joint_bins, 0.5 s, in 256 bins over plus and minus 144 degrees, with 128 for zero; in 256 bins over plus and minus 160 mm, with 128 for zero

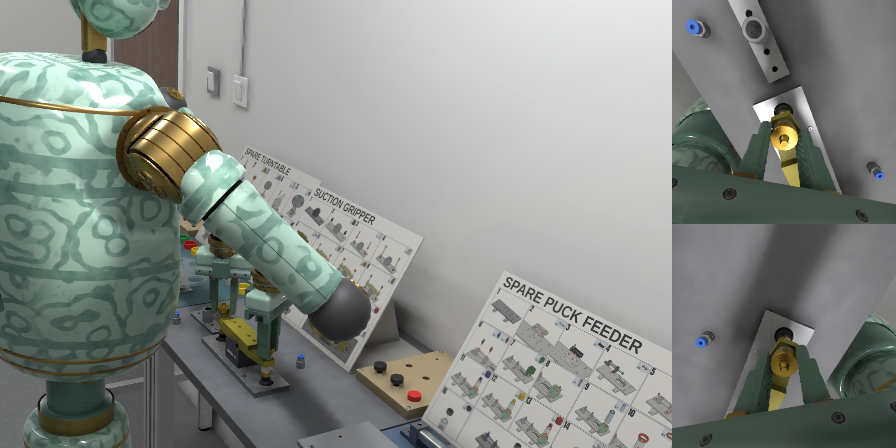R joints 42 37 -73 122 87 -117 -1, 308 -132 83, 0 0 -100, -90 -44 0, 26. L joints 89 17 -123 109 92 -70 -19, 344 65 83, 0 0 -100, 69 -72 0, 27. Torso joints 407. Base. Camera -519 -1181 741, 65 70 -30, 75 -66 7

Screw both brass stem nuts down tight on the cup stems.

128 128 128 128 128 128 156 0 128 128 128 128 128 128 101 1 128 128 128 128
